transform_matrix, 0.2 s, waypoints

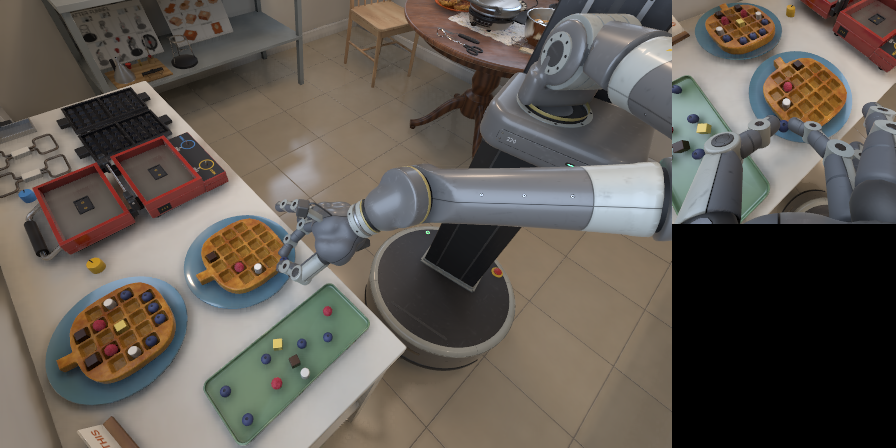R 592 -263 85, 41 -59 -70, -80 -60 3, 10, tips 0 -18 176, 30 107 170, 0 15 178, -30 108 169. Camera 823 -2 635, -51 -34 -79, -60 80 5
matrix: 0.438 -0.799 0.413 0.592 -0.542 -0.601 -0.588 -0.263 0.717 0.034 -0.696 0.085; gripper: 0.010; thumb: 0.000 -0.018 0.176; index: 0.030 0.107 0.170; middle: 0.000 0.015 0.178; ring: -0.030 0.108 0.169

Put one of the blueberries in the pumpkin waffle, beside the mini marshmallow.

matrix: 0.436 -0.797 0.418 0.592 -0.539 -0.603 -0.588 -0.295 0.721 0.031 -0.693 0.076; gripper: 0.000; thumb: 0.000 -0.012 0.174; index: 0.030 0.103 0.172; middle: 0.000 0.008 0.175; ring: -0.030 0.104 0.172
